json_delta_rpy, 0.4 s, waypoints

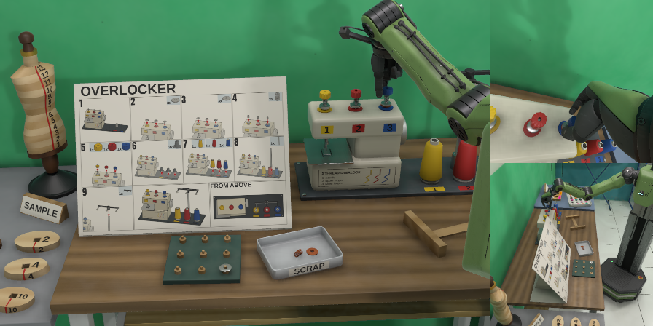R 554 -578 246, 0 0 -100, 22 -98 0, 16, tips 16 25 124, 15 69 125, 6 43 74, -10 40 66. Base. Camera -72 757 856, 54 -69 -48, -80 -60 -3

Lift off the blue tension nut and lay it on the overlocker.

{"arm": {"position": {"x": -11.8, "y": -4.1, "z": 2.5}, "rotation": {"roll": 0.0, "pitch": 0.0, "yaw": -3.0}, "thumb": {"thumb_x": -0.1, "thumb_y": -0.4, "thumb_z": 0.1}, "index": {"index_x": -0.1, "index_y": 0.0, "index_z": 0.2}, "middle": {"middle_x": -0.4, "middle_y": 0.8, "middle_z": -1.0}, "ring": {"ring_x": 0.2, "ring_y": -0.2, "ring_z": -0.1}}}
